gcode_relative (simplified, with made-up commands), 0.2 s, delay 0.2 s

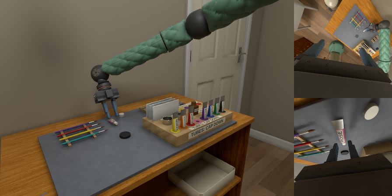R 855 -354 57, -43 23 -87, -47 -89 0, 31. L 840 -36 624, 0 0 -100, 0 -100 0, 110. Camera 327 302 403, 44 -84 -31, -89 -45 -3

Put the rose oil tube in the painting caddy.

T1 G91 G1 X-0.3 Y0.2 Z-8.3
T2 G91 G1 X0.1 Y-0.4 Z-0.1
